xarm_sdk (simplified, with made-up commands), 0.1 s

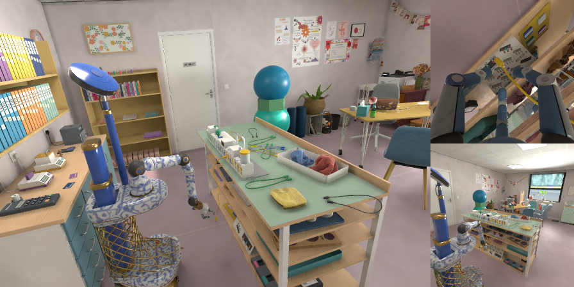R 528 97 444, 53 27 -80, 73 34 60, 44, tips 0 -30 147, 26 15 147, -26 15 147. Base. Camera 271 -1452 1660, 21 91 -36, 96 -25 -8
arm.set_servo_cartesian([528.4, 97.2, 444.1, 143.4, -0.9, 116.0])
arm.set_gripper_position(263)
arm.move_thumb(0.0, -29.8, 146.6)
arm.move_index(26.0, 15.2, 146.9)
arm.move_middle(-25.9, 15.2, 146.7)
base.move(0.0, 0.0, 0.0)

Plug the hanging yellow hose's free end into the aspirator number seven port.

arm.set_servo_cartesian([529.2, 100.2, 435.2, 142.5, 0.3, 117.5])
arm.set_gripper_position(264)
arm.move_thumb(0.0, -29.9, 146.6)
arm.move_index(26.0, 15.3, 146.9)
arm.move_middle(-25.9, 15.3, 146.7)
base.move(-0.1, 0.0, 0.0)
